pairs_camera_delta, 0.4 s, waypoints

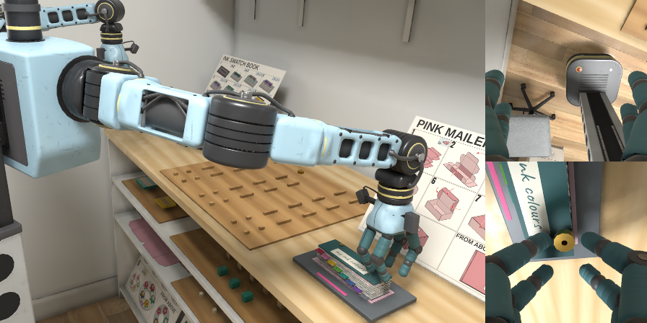R 264 194 831, 0 96 29, 89 -13 44, 27, tips 18 -22 131, 19 22 131, -19 22 131, -19 -21 131. L -374 -210 1334, -4 93 36, 79 25 -56, 112, tips 19 66 131, 19 -66 131, -19 -66 131, -19 66 131. Base. Camera 538, 4 -93 -36

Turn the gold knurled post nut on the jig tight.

R: position x=+10 y=-5 z=+15 rotation rx=+2.8 ry=-58.6 rz=-22.9 grip=+1 thumb thumb_x=+0 thumb_y=-1 thumb_z=+0 index index_x=+0 index_y=+0 index_z=+0 middle middle_x=+0 middle_y=+0 middle_z=+0 ring ring_x=+0 ring_y=+0 ring_z=+0 | L: position x=+0 y=+0 z=+0 rotation rx=+0.0 ry=+0.0 rz=-0.1 | base forward=+0 left=+0 turn_left=+0.0
